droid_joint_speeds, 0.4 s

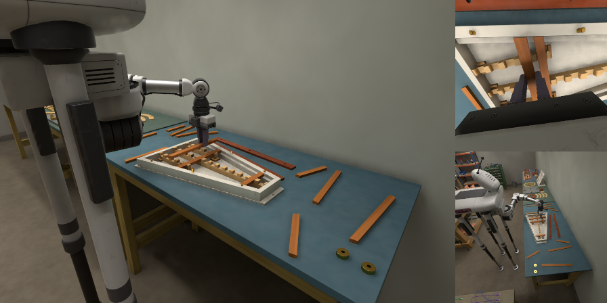R joints -78 99 90 118 82 85 -39, 649 141 85, 0 0 -100, 0 -100 0, 18. Torso joints 595. Base. Camera -29 -609 468, 68 62 -39, 67 -74 -1

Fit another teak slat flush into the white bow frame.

[-0.02, -0.06, 0.06, -0.01, 0.08, -0.02, 0.03, 1.00, -0.003, 0.000, 0.000, 0.000]
